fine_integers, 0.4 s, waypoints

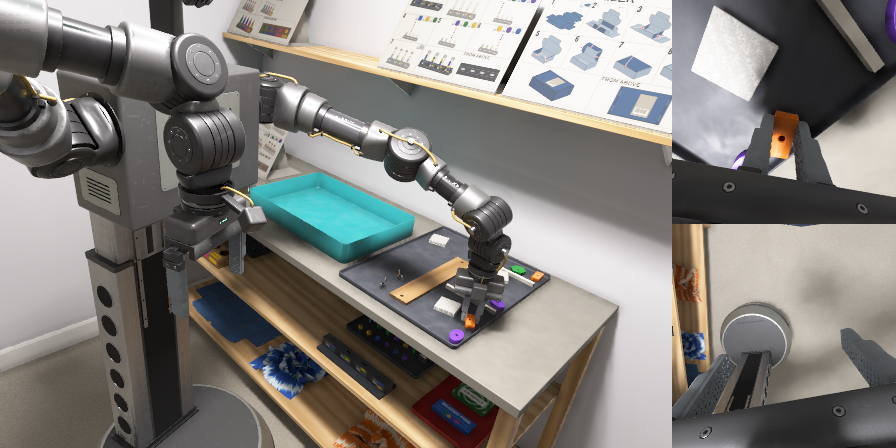R 422 -261 348, 0 0 -100, 13 -99 0, 110. L 660 372 31, 0 0 -100, 95 31 0, 21. Base. Camera 841 -653 733, -45 78 -44, 84 54 9
42163,-26052,34802,-31342,-2061,-48,11000,66028,37234,3066,18448,25422,55,2114,0,0,0

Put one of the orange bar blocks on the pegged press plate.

42104,-26029,34829,-31347,-2061,-86,11000,59584,40072,8187,18172,25654,-26,1327,5,0,0
